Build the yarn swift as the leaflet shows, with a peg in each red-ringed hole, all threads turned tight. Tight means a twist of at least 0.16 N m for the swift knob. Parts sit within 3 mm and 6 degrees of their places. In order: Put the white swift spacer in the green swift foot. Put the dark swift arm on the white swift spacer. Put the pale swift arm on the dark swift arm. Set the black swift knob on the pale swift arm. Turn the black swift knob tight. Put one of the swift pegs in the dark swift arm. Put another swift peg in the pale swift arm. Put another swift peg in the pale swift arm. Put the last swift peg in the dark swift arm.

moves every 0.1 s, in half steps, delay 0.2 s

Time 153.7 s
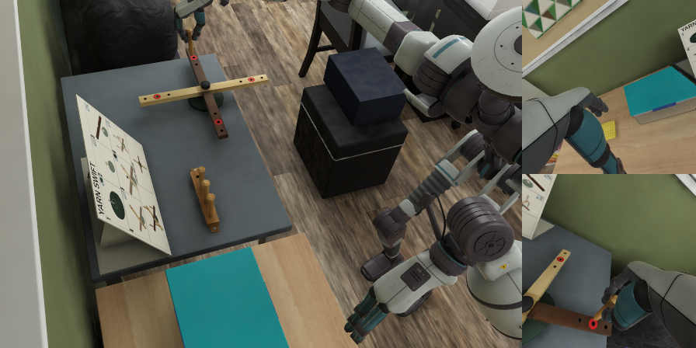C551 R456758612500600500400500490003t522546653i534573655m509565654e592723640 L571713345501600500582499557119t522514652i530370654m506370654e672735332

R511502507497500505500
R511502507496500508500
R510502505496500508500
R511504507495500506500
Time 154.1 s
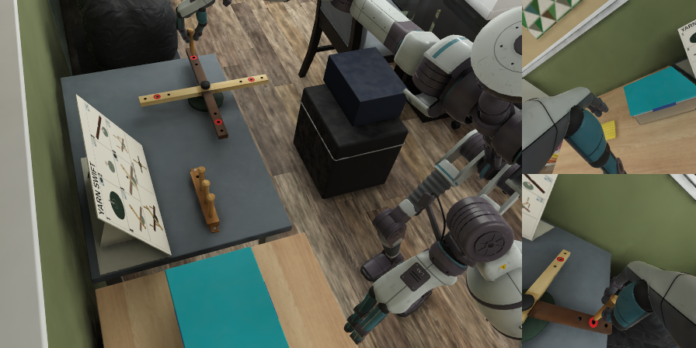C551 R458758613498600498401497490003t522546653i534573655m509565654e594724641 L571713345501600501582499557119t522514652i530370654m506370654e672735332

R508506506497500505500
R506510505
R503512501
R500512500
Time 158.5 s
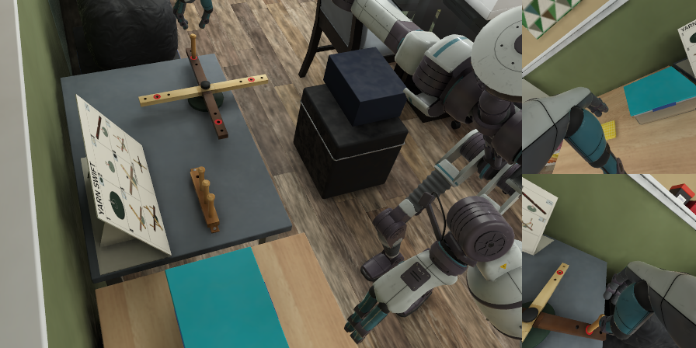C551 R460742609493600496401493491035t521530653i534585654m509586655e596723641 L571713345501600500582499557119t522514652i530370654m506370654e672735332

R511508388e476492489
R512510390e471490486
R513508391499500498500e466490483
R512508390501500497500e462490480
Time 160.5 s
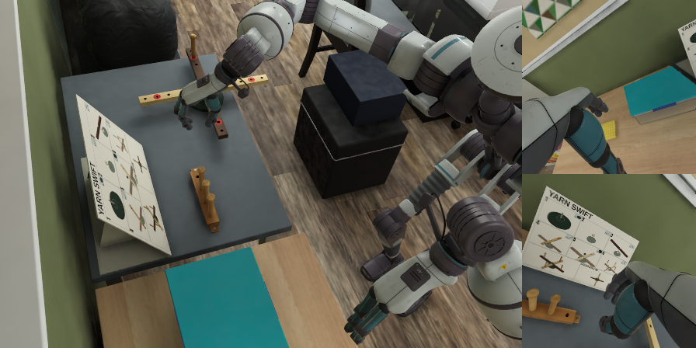C551 R473749496498600499400498494035t521530653i534585654m509586655e550713603 L571713345501600500582499557119t522514652i530370654m506370654e673734332

R510530409e462494430
R506546438500500500500
R503558470
R501558491
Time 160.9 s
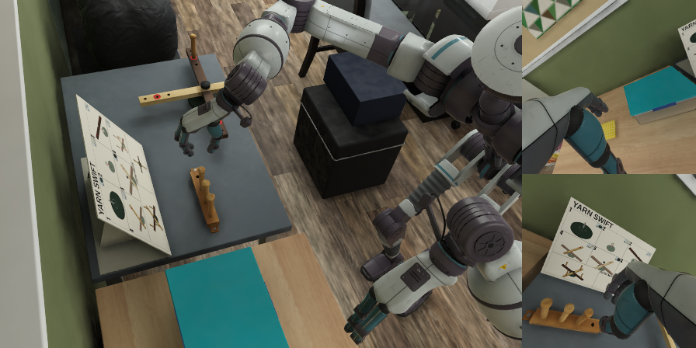C551 R475753474499600500400499494035t521530653i534585654m509586655e540710586 L571713345501600500582499557119t522514652i530370654m506370654e673735332

R502556499
R500556500
R500550500
R500538500
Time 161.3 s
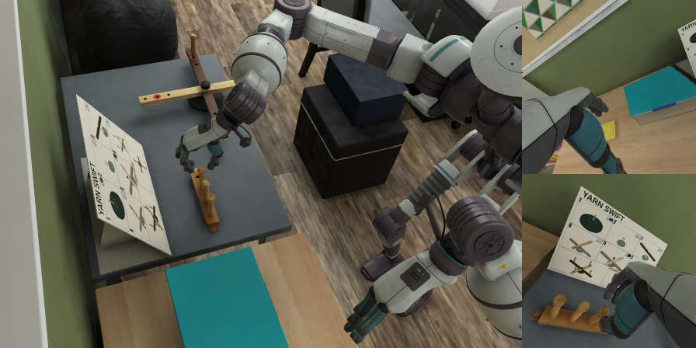C551 R476764471500600500400500494035t521530653i534585654m509586655e538714583 L571713345501600500582499557119t522514652i530370654m506370654e673735332

R502526499e499504498
R500514500e500498500
R500506500
R501506502
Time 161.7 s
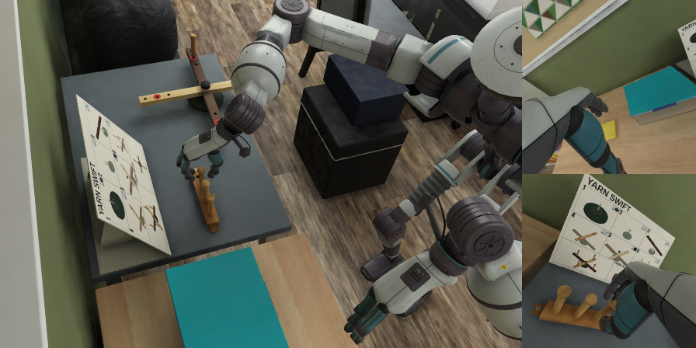C551 R476773470500600500400500494035t521530653i534585654m509586655e538717583 L571713345501600501582499557119t522514652i530370654m506370654e673735332

R500504500
hold
hold
hold
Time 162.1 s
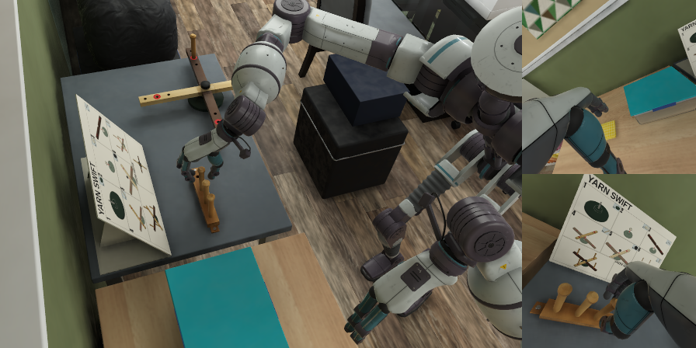C551 R476774470500600500400500494035t521530653i534585654m509586655e538717584 L571713345501600500582499557119t522514652i530370654m506370654e673735332

Rt500503500i500497500m500496500
Rt500505500i500496500m500495500
Ri500496500m500495500
Rt500504500i500496500m500495500
Rt500503500i500496500m500495500
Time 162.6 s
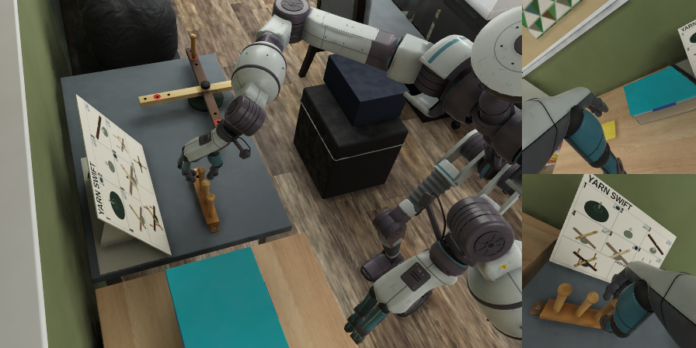C551 R476774470500600500400500494028t521534653i534582654m509582655e538717583 L571713345501600500582499557119t522514652i530370654m506370654e673735332

Rt500503500i500496500m500495500
Rt500503500i500496500m500495500
Rt500504500i500496500m500495500
Rt500504500i500496500m500494500
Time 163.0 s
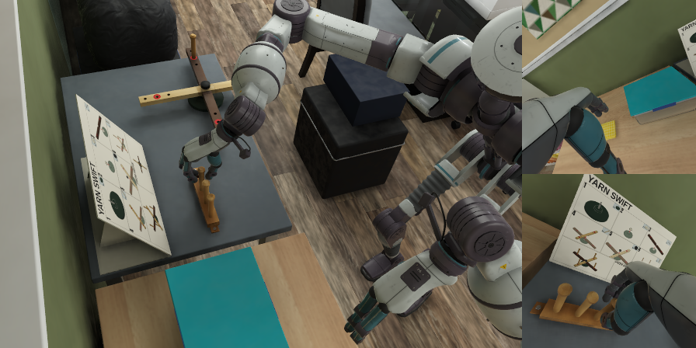C551 R476774470500600500400500494019t522537653i534577654m509576655e538717583 L571713345501600500582499557119t522514652i530370654m506370654e673735332

Rt500504500i500495500m500494500
Rt500504500i500495500m500494499
Rt500501500i500495500m500495499
Rt500503499i500499499m500499499
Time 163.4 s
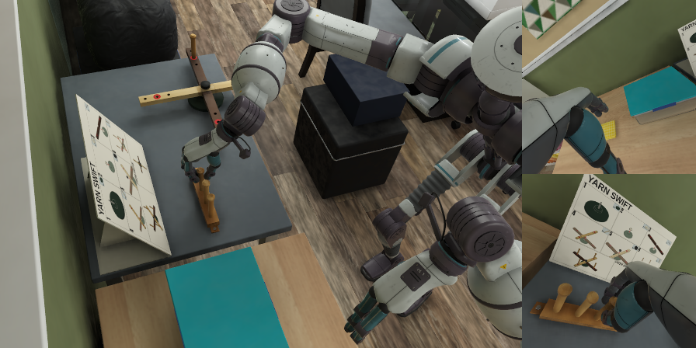C551 R476774470500600500400500494009t522542653i534572655m509569655e538717583 L571713345501600500582499557119t522514652i530370654m506370654e673735332

Rt500509497i499498498m500498498
Rt501514496i498496498m500496498
Rt501513496i498494498m499495498
R500496500i499493498
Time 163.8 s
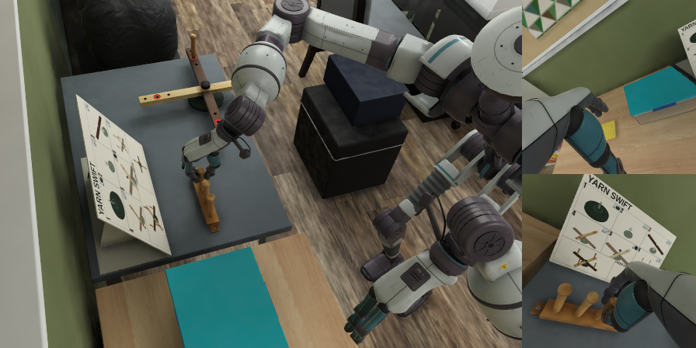C551 R476774470500600500400500494006t522543653i534572654m509567654e538717583 L571713345501600500582499557119t522514652i530370654m506370654e673735332

R500486500i499491498m499495498
R500474500i499491497
R500466500t501511497
R501458504
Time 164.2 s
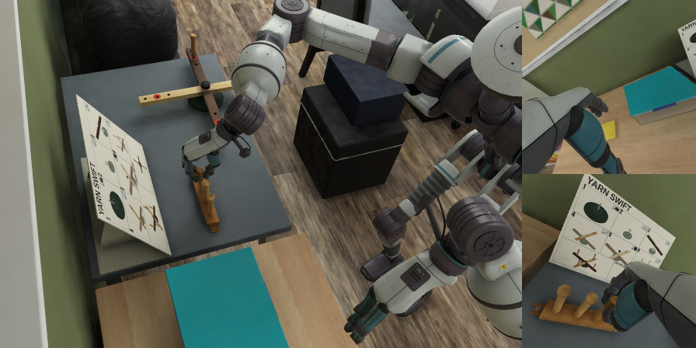C551 R476772470500600500400500494002t522545652i534572655m508564653e538717584 L571713345501600500582499557119t522514652i530370654m506370654e673735332

R504450513
R511450534e515482529
R519458561i497490497m501499500e530484556
R529472587
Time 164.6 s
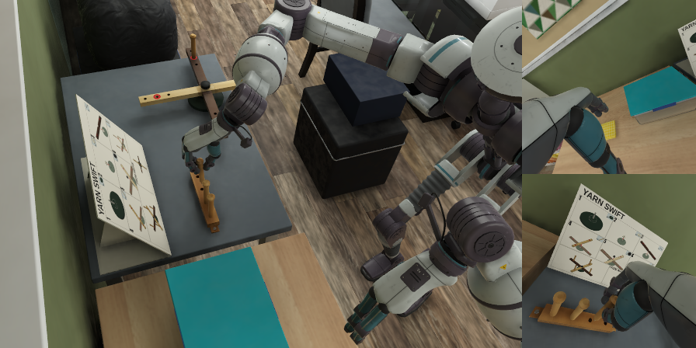C551 R476763472499600500400499494002t521546652i535572655m508563653e539715585 L571713345501600501582499557119t522514652i530370654m506370654e673735332

R534484603
R534492611
R534492611
R536492610501502497500
